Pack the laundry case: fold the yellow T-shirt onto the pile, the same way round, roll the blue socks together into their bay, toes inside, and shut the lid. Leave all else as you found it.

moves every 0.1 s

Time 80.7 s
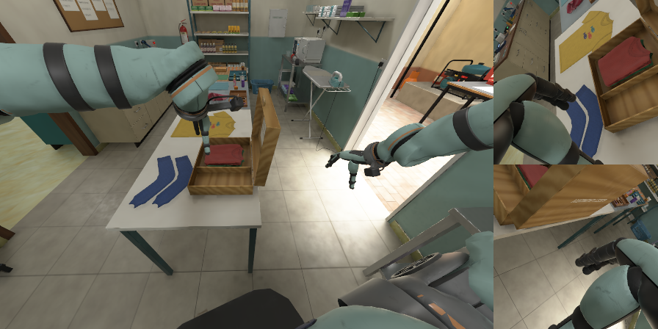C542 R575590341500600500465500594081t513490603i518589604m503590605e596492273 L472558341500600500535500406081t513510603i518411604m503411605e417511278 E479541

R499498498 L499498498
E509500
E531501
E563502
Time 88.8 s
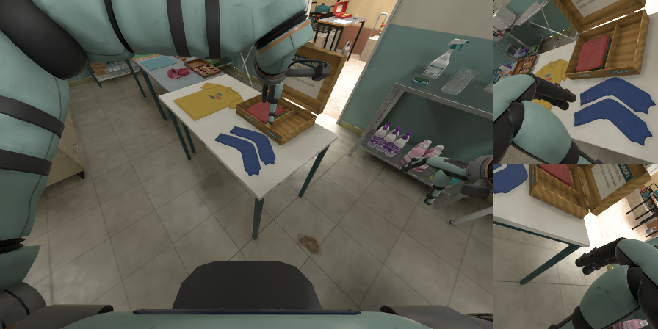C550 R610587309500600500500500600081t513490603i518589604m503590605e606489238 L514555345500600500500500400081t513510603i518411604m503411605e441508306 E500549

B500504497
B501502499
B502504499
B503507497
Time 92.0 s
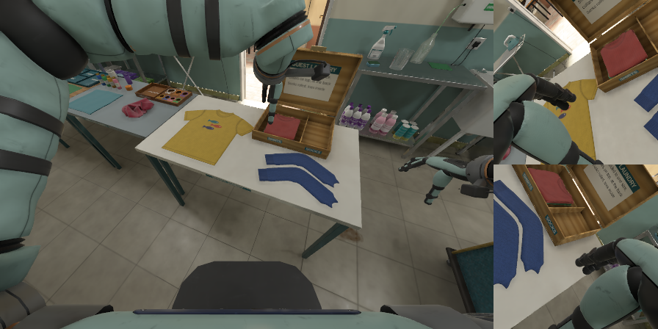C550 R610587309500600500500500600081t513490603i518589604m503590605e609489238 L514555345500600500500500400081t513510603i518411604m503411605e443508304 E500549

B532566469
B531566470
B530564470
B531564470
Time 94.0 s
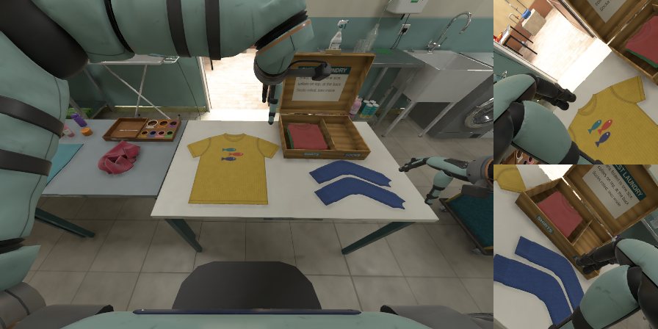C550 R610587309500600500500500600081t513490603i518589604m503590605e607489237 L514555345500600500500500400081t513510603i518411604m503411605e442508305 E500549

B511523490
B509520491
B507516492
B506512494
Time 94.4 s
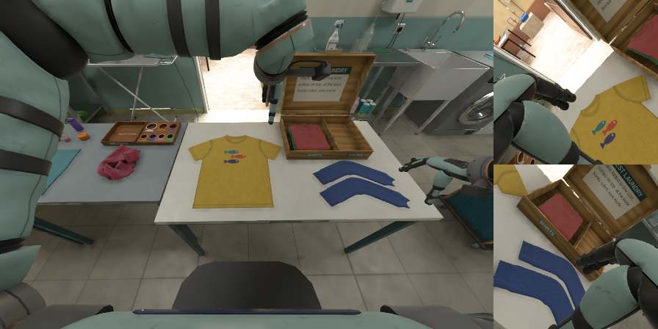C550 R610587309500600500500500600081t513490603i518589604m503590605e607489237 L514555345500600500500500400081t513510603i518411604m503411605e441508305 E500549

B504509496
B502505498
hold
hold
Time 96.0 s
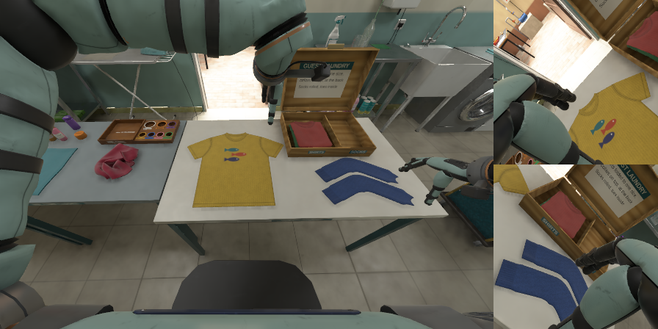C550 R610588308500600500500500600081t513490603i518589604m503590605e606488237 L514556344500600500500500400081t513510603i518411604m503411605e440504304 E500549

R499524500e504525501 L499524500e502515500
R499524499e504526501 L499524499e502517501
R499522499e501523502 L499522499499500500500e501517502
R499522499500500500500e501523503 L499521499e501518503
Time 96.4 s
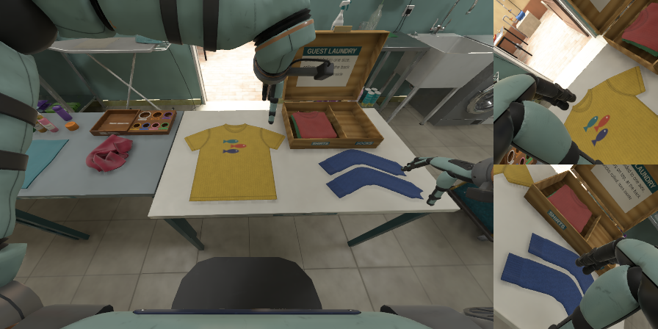C552 R610589304500600500500500600081t513490603i518589604m503590605e607488233 L514556341500600499500499400081t513510603i518411604m503411605e440501301 E500549

R498522499499500500500e500522505 L499520499e501518503
R498523500498500499500e501522508 L499519498e501517503
R499524501498500499500e501522510 L498519498e501517503
R499525502498500500500e500521512 L499518499e500517503
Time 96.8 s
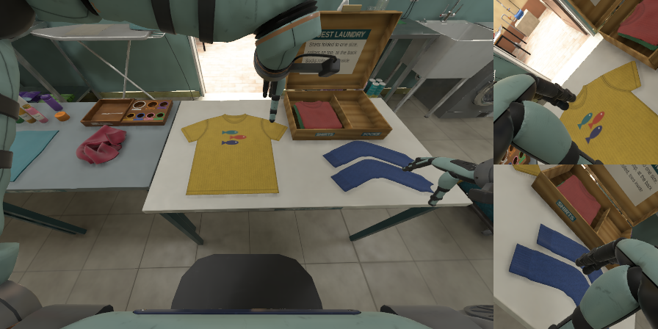C554 R610590301500600497500503600081t513490603i518589604m503590605e607488232 L514556337500600499500499400081t513510603i518411604m503411605e441498298 E500549

R499525502498500500500e499521513 L499518499e501517504
R499526502498500500500e500522513 L499518499e501517504
R498527502497500500500e500522514 L499518499e501518504
R498527502497500500500e500522515 L499518498e501517504
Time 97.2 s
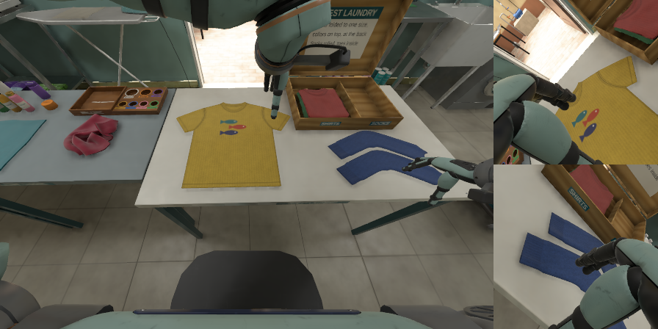C556 R610592297500600492500508600081t513490603i518589604m503590605e607487232 L514554332500600499500499400081t513510603i518411604m503411605e441495295 E500549

R499526502498500500500e500522514 L498517498e500516504
R499524502498500500500e496520515 L498515498e500516503
R499518501498500500500e489515515 L499510498501500500500e500514502
R499511500e495511507 L499504498e501507500
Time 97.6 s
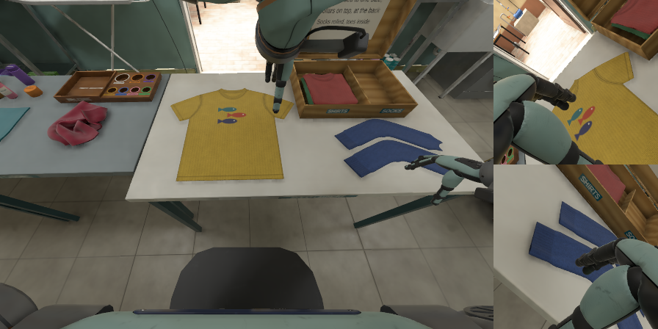C559 R610591293500599489500511599081t513490603i518589604m503590605e604484233 L514550326500600500500500400081t513510603i518411604m503411605e440491290 E500549

Re501506502 L499499497e502500498
hold
hold
hold
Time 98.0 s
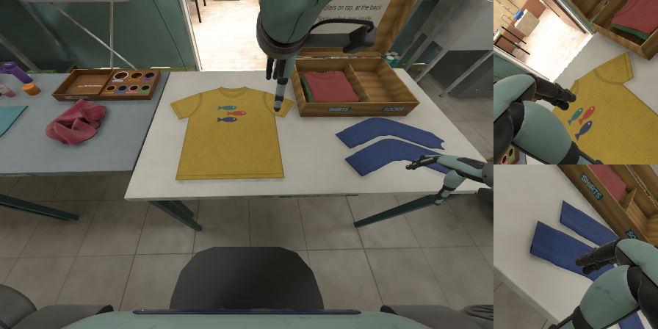C559 R610591293500599490500510599081t513490603i518589604m503590605e604485233 L514549325500600500500500400081t513510603i518411604m503411605e441490290 E500549

hold
E494499
E473494
E442486
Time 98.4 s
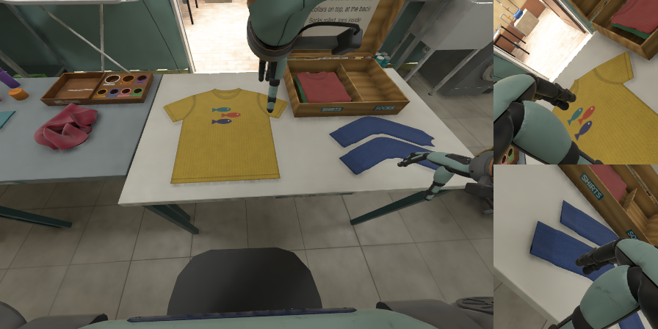C558 R606591299501599489494511599081t513490603i518589604m503590605e604485239 L508549326500600500506500400081t513510603i518411604m503411605e437491285 E496548

E412478
E396474
E399474
E421480
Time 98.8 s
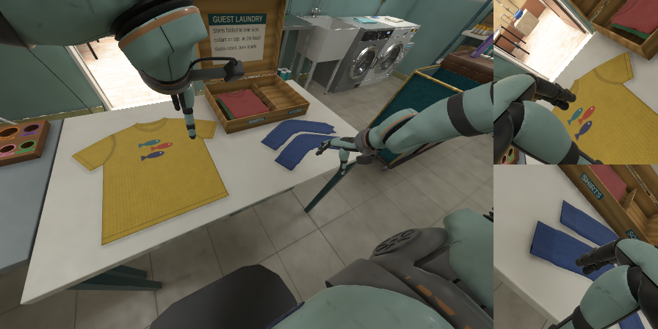C551 R568594335505599491454511588081t513490603i518589604m503590605e591488279 L468552319500600500546500411081t513510603i518411604m503411605e420493253 E472542

hold
hold
hold
hold
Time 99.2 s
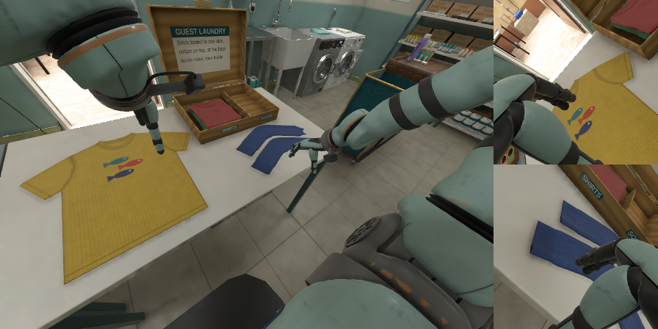C548 R556595341506599491445511583081t513490603i518589604m503590605e585489288 L458552315500600500556500417081t513510603i518411604m503411605e418494244 E466540

hold
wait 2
B500500502
B502499509
B504498519
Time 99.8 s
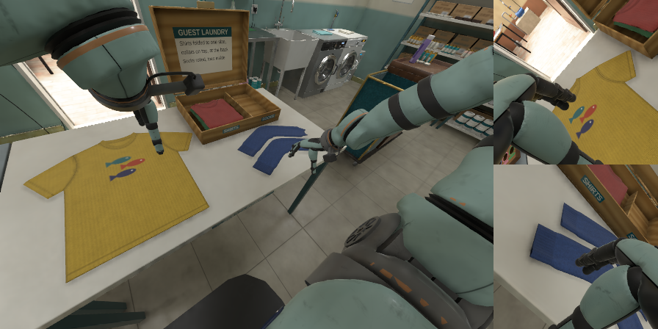C548 R556595341506599491445511583081t513490603i518589604m503590605e585489289 L458552315500600500556500417081t513510603i518411604m503411605e417494244 E466540

B507498531
B509497542
B511496551
B513496559
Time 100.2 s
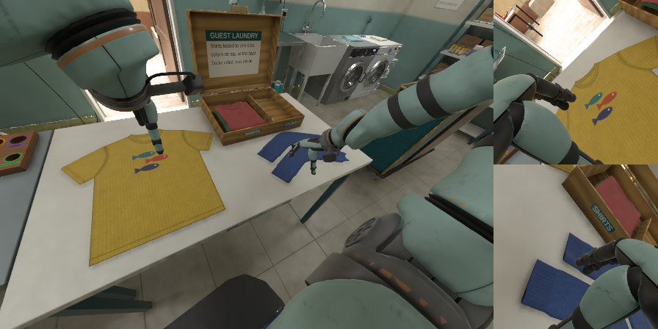C548 R556595341506599491445511583081t513490603i518589604m503590605e585489289 L458553315500600500556500417081t513510603i518411604m503411605e417494244 E466540

B515495566
B516495571
B516495575
B516495577
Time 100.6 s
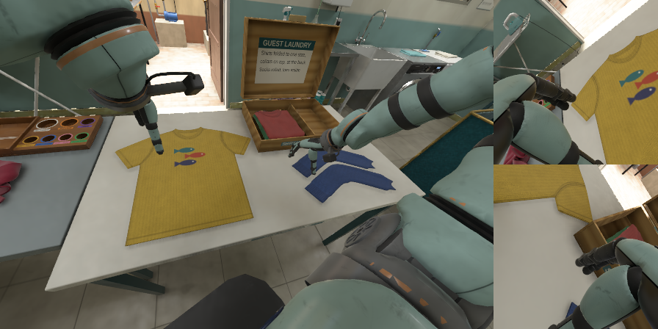C548 R556595341506599491445511583081t513490603i518589604m503590605e588489285 L458553315500600500556500417081t513510603i518411604m503411605e419494246 E466540

B517494575
B516494573
B515495569
B514496564
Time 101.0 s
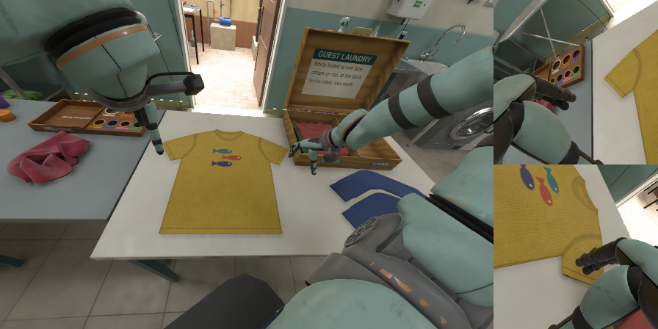C548 R556595341506599491445511583081t513490603i518589604m503590605e587489285 L458552314500600500556500417081t513510603i518411604m503411605e418494245 E466540

B512496556
B510496547
B509497538
B506498527
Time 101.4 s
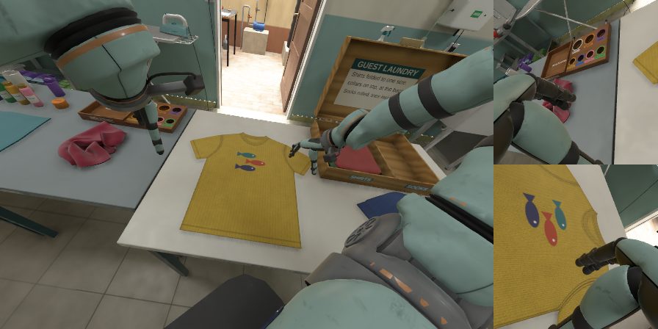C548 R556595341506599491445511583081t513490603i518589604m503590605e587489287 L459552314500600500556500417081t513510603i518411604m503411605e418494244 E466540

B503499515
hold
hold
hold
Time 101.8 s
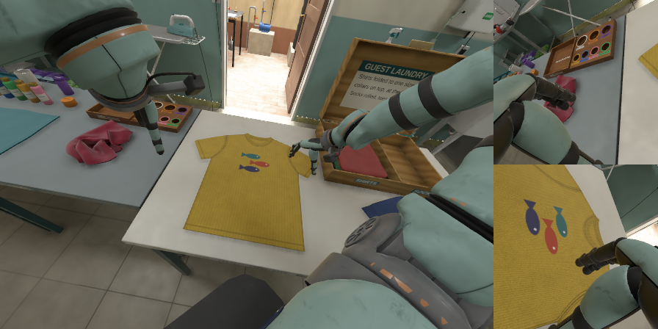C548 R556595341506599491445511583081t513490603i518589604m503590605e586489288 L459552314500600500556500417081t513510603i518411604m503411605e418494244 E466540

hold
hold
hold
hold
hold
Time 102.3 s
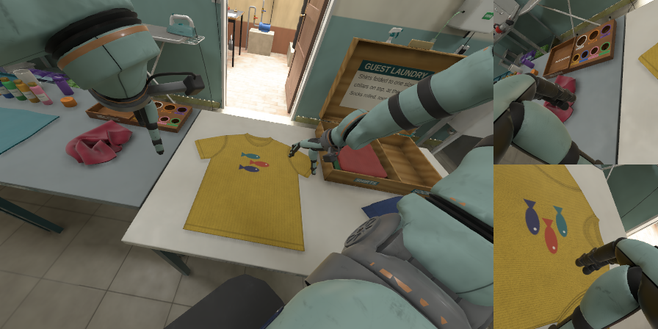C548 R556595341506599491445511583081t513490603i518589604m503590605e586489288 L458553315500600500556500417081t513510603i518411604m503411605e418494244 E466540

hold
L503501498499500498500
L508505497498500495500e500503503
L514508495497500491500e501503504
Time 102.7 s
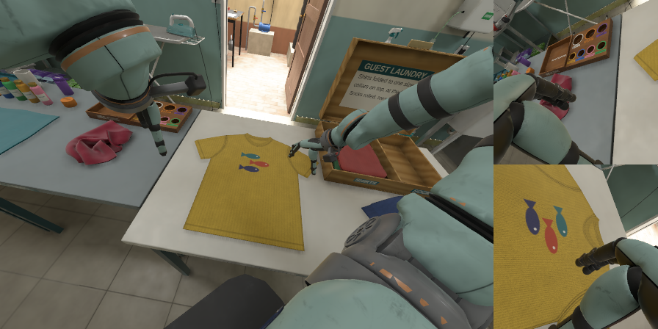C548 R556595341506599491445511583081t513490603i518589604m503590605e585489288 L460554314504600498556496417081t513510603i518411604m503411605e418494245 E466540

L521512492495499487500e502505506
L528515490492498483500e502508508
L535516488490497479500e502510510
L542514486489495475500e502511511
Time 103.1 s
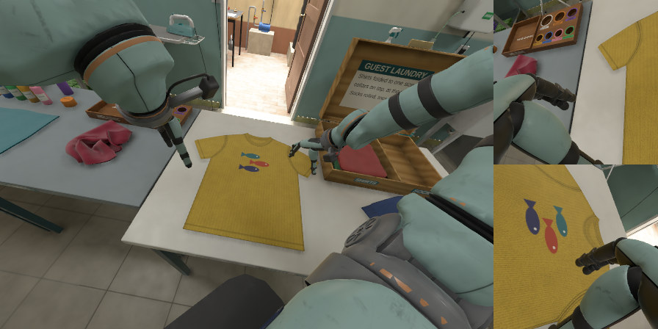C548 R556595341506599491445511583081t513490603i518589604m503590605e585489288 L474561310528595487554473420081t513510603i518411604m503410605e419497248 E466540

L548512483487493471500e502512511
L554508482484490467500e502516513
L557501483481487464500e502517513
L558494485479483462500e503518514
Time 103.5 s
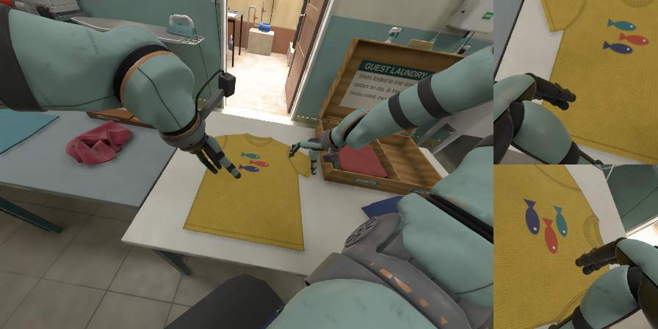C548 R556595341506599491445511583081t513490603i518589604m503590605e585489288 L499564303571566475542432440081t513510603i518411604m503410605e421502253 E466540

L557487489476479462500e503521515
L554480495472476461500e504522515
L548476503468472461500e504523514
L539475512465469463500e505525514
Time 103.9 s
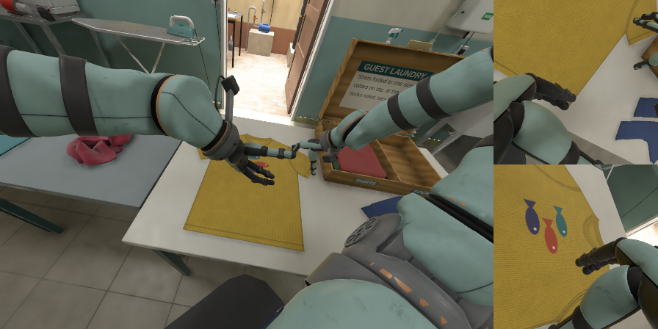C548 R556595341506599491445511583081t513490603i518589604m503590605e586489289 L521556301598515488512403479081t513510603i518411604m503410605e423511259 E466540

L530479521461466465500e504527514
L521485528457464467500e506526513
L512494531455464470500e507526512
L505507532453464474500
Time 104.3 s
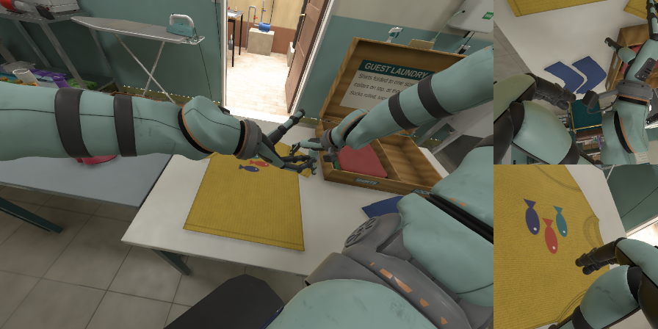C548 R556595341506599491445511583081t513490603i518589604m503590605e585489288 L534547316582475552453420536081t513510603i518411604m503410605e426520264 E466540

L500520528450464478500
L496532521449465481500e509526509
L494541512449468485500e509526508
L494546501449471489500e508524506
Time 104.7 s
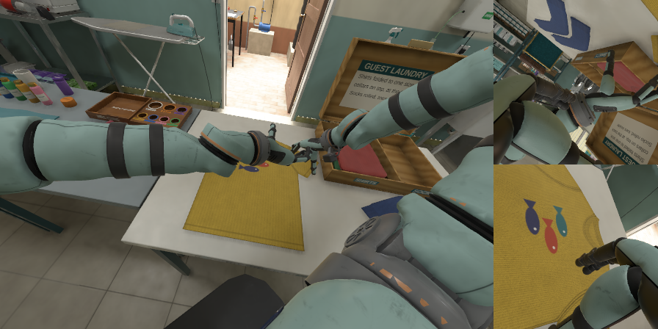C548 R556595341506599491445511583081t513490603i518589604m503590605e585489288 L531562327540516590414473543081t513510603i518411604m503410605e430531268 E466540

L495548490451473493500e510521505
L497547479453477496500e510518504
L500543470456481498500e511516504
L501536465459484500500e510514503
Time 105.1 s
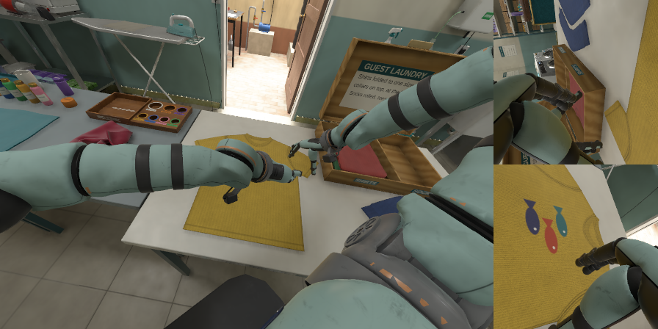C548 R556595341506599491445511583081t513490603i518589604m503590605e585489288 L529586319513574566401503516081t513510603i518411604m503410605e433541270 E466540

L501528464463487501500e509513502
L502522464467490502500e509512502
L503516465472492502500e507511501
L503510469477494502500e506510501
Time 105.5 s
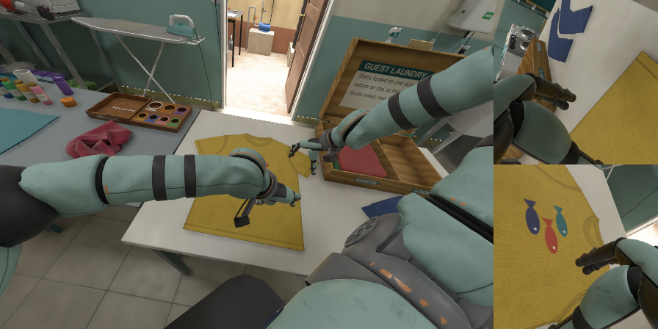C548 R556595341506599491445511583081t513490603i518589604m503590605e585489288 L530598302503597522400504497081t513510603i518411604m503410605e436546270 E466540

L501506475481496502500e505508501
L501504481486498502500e503507500
L501501488492499501500e503504500
L500499494e502502500
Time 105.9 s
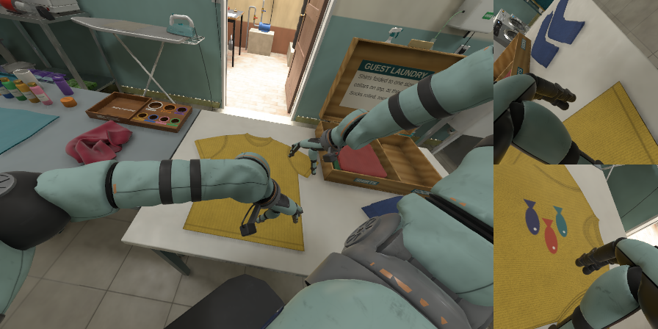C548 R556595341506599491445511583081t513490603i518589604m503590605e585489288 L530600294501600502400501492081t513510603i518411604m503410605e438548271 E466540

L499499497499500501500
hold
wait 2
L500498499
hold
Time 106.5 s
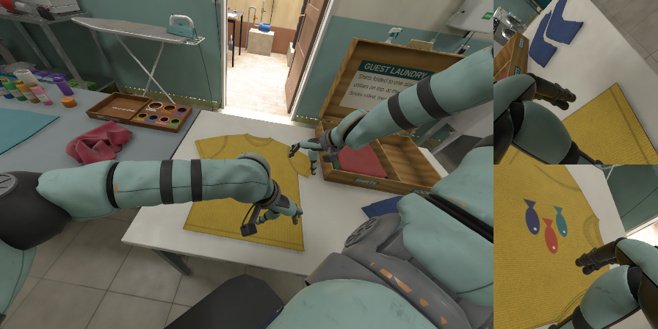C548 R556595341506599491445511583081t513490603i518589604m503590605e585489288 L530600293500600500400500492081t513510603i518411604m503410605e438548271 E466540

L500497498
hold
hold
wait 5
Re503503501
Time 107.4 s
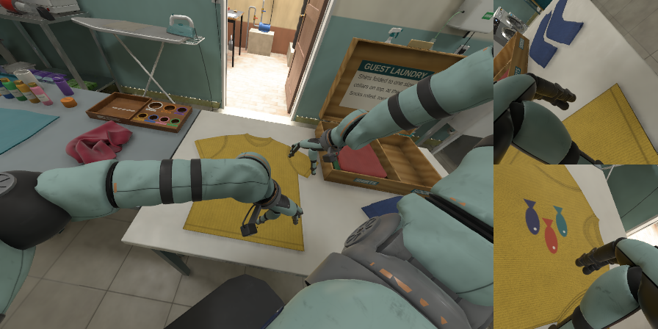C548 R556595341506599491445511583081t513490603i518589604m503590605e585489288 L530600293500600500400500492081t513510603i518411604m503410605e438548271 E466540

hold
hold
Re502502501
Re503503501 Lm500501500
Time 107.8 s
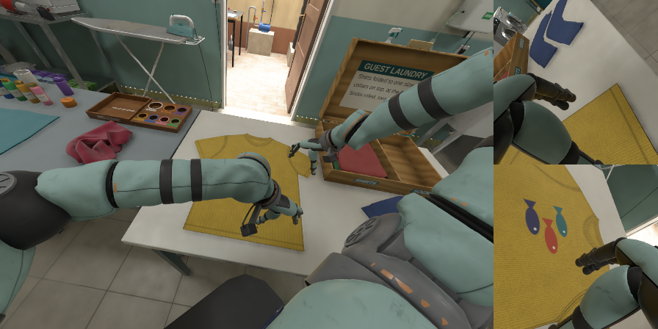C548 R556595341506599491445511583081t513490603i518589604m503590605e586489288 L530600293500600500400500492081t513510603i518411604m503410605e438548271 E466540

R500500501500499500500t500506501i500494501m500494500e505505503 L500499498t500494501i500506501m500506500
R499501506500497500500t500511501i500489501m500488500e507509507 L500501498t500489501i500511501m500512500
R498503512500495500500t500511501i500488501m500488500e509513512 L501503499t500489501i500512501m500512500
R498506517501494501500t500512500i500489500m500488500e510516516 L502504499t500488500i500511500m500512500
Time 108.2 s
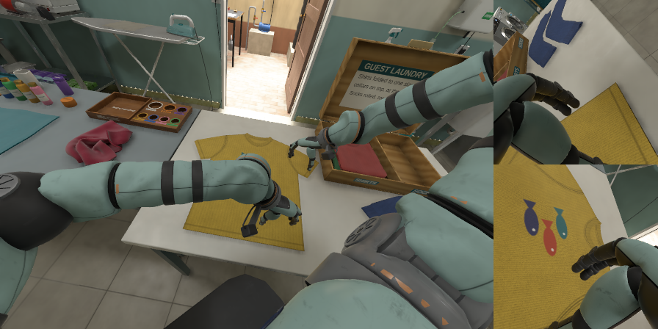C548 R556597346506599492440510579065t513500605i518577606m503578605e589492291 L531601293500600500400500492065t513500605i518423606m503422605e438548271 E466540

R498507520501492501500t500505500i500498500m500499500e511519518 L502505498t500495500i500503500m500502500
R498507522502491501500t501520499i500488500m500493500 L502506498t501480499i500512500m500506500
R497508523502491501500t500503500i500497500m500496500 L502506498t500497500i500503500
R496508523501491501500t500512499i500492499m500494499 L502506498t500488499i500508499m500506499
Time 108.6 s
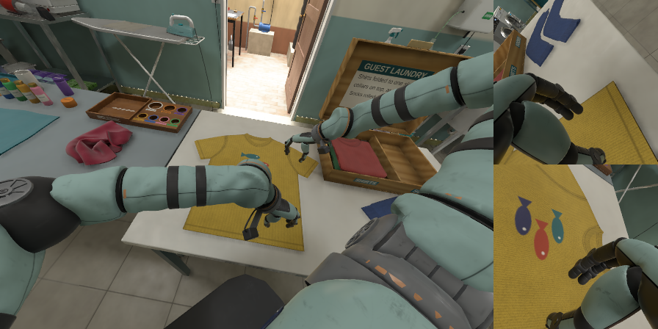C548 R554601355505600493431508572045t513513605i518569606m503572605e594501298 L531604292500600500400500492045t513487605i518431606m504428605e439550271 E466540

R497507523501491501500t500495500i500502500m500498500 L502506498t499505500i500498500m500502500
R497507523502490502500t500496500i500502500 L502506498500500499500i500498500
R497507522502491502500 L502505498
R495507518501491502500e519543510 L501505498t500503500e503501501
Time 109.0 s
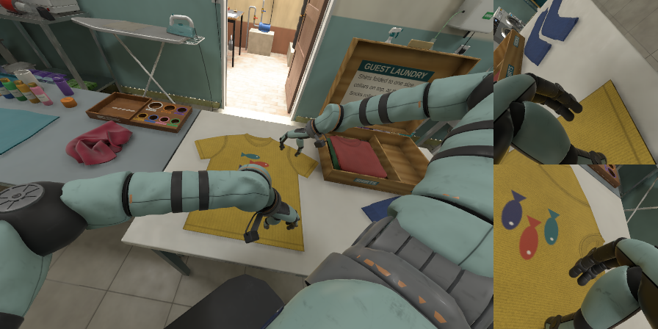C548 R553605367504600495420506559049t513509605i518570606m503570605e598514305 L533608292500600500400500492049t512491605i518430605m504430605e440553270 E466540

R498505518502492501500e531564502 L501505498e503498501
R503505522502494501500 L502505498e504498501
R502507524502493501500 L503506498e505498501
R496509523502491500500 L502506498e505498500
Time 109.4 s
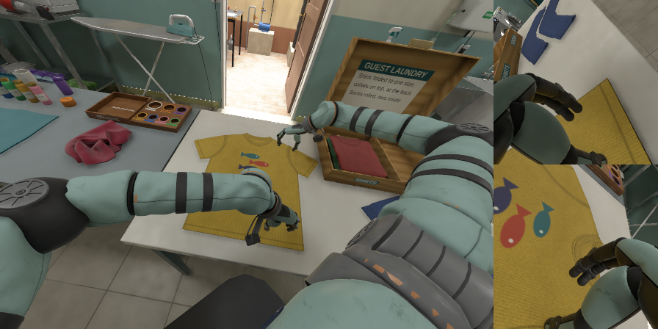C548 R553608376502600496414504551049t513509605i518571606m503570605e607541307 L533610292500600500400500492050t512492605i518430605m504430605e441551271 E466540

R494508523502490500500 L500506498e505498500
R495507522502490501500 L501505498e505499501
R496507522502491501500 L502506498e505500501
R497507522502492501500 L502505499
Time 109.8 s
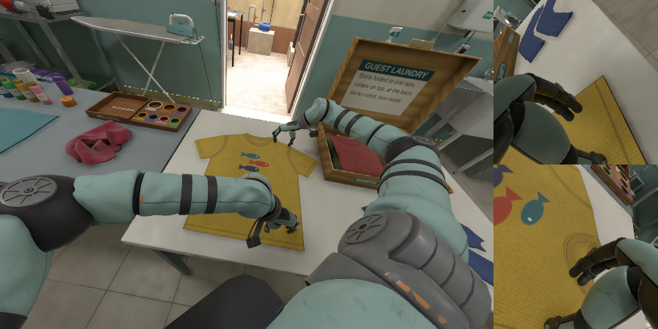C548 R551613388501600498407501536049t513509605i518571606m503570605e601555314 L534614292500600500400500492050t512492605i518430605m504430605e444550271 E466540

R498506519502492501500 L502504498
R498504515502494500500 L501504497
R498501510501496500500 L501502498
hold
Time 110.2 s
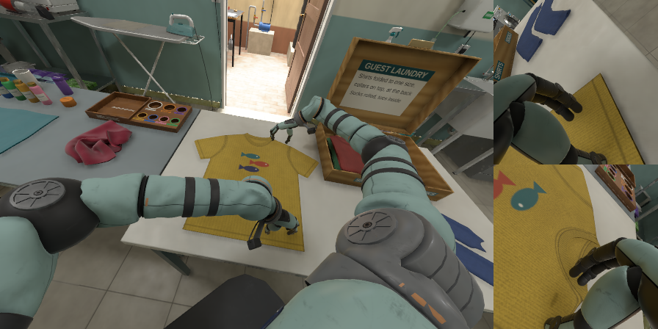C548 R550616394500600499404500528049t513509605i518571606m503570605e592561320 L535616291500600500400500492050t512492605i518430605m504430605e445551271 E466540

R500498499
hold
hold
L499499499
hold
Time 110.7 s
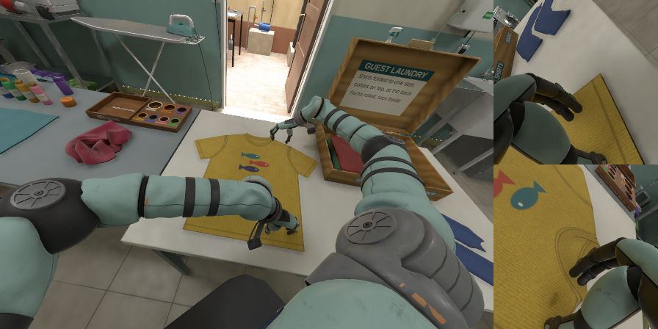C548 R550616394500600500404500528049t513509605i518571606m503570605e592561321 L535616291500600500400500492050t512492605i518430605m504430605e445551271 E466540

R499497498
R499496497
hold
hold
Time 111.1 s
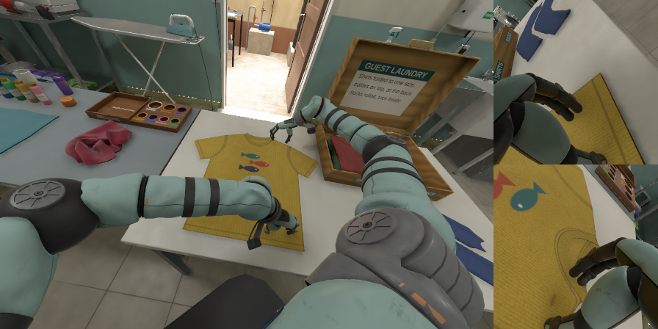C548 R550615394500600500404500528049t513509605i518571606m503570605e592561320 L535616292500600500400500492050t512492605i518430605m504430605e445551271 E466540

hold
R500503498 L500504498
R500508498 L500508498
R500508498 L500508499
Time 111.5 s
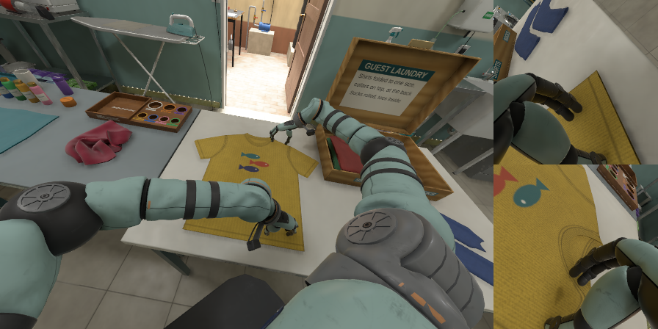C548 R550618394500600500404500528049t513509605i518571606m503570605e592562320 L535618291500600500400500492050t512492605i518430605m504430605e445553271 E466540

R499507498 L500507499
R499505498 L500506498501500500500
R500504498 L499505498
R500502498 L499503498
